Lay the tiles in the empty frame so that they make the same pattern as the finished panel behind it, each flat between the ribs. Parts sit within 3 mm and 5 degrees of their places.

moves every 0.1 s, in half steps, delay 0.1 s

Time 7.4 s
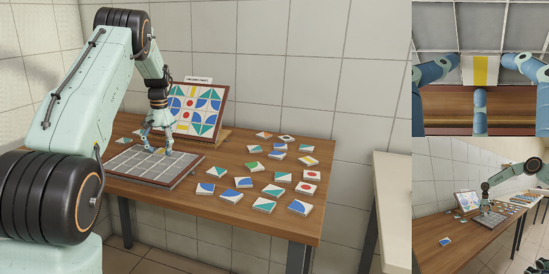C522 R465607502500600501440500580058t500462647i533519647m469517647e462507422

hold
hold
hold
hold
R505484496
R518470487
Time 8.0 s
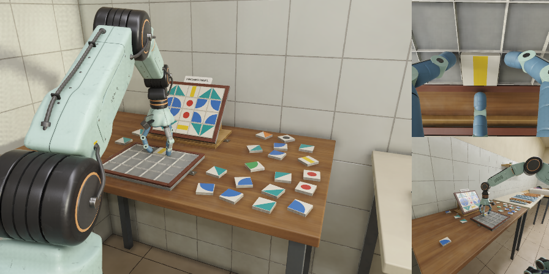C522 R465607501500600500440500580066t500459647i536520647m464520646e462507422

R550474463498504501500
R582482439498508501500
R602490426500510500500
R607498422500510500500
R610500420499510498500
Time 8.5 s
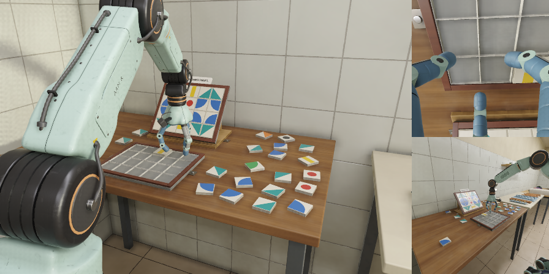C522 R484602487500600501445499583066t500459647i536520647m464520646e469497414

R606500421499510498500
R607500420497512500500
R608500421497512500500
R607500422499510498500
R610500420499510498500
